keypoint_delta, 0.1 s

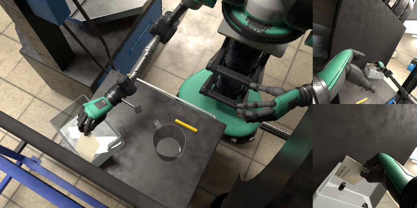R -276 937 294, -51 68 -53, -54 -73 -42, 0, tips 17 44 124, 22 53 125, 4 54 124, -12 45 120, -27 51 109. L 250 729 332, -84 39 37, 51 36 78, 96, tips 15 12 123, 21 -106 124, 4 -106 125, -13 -107 122, -28 -104 102. Camera 1826, -2 92 39, 100 3 0

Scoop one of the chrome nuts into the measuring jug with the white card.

R501512500499500500499499500t504523489i498482491m501490494r500500500l500501500 L500500500
